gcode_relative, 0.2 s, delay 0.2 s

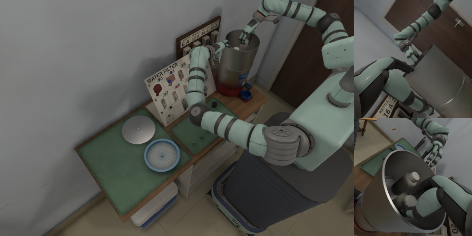R 524 -260 1117, -1 0 -100, 20 98 0, 24, tips 14 20 104, 17 56 104, 4 57 105. L 533 -85 1128, 2 -58 -81, -4 81 -59, 81, tips 13 10 103, 17 -83 106, 3 -90 105. Base. Camera 31 680 1870, 41 -37 -83, -67 -75 0

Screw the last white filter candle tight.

T1 G91 G1 X0.7 Y0.7 Z-0.3 A-0.2 B0.1 C-19.8 S8.2
T1 M100 (thumb) 1.0 1.3 0.5
T2 G91 G1 X0.0 Y0.0 Z0.0 A0.0 B0.0 C0.0 S69.5
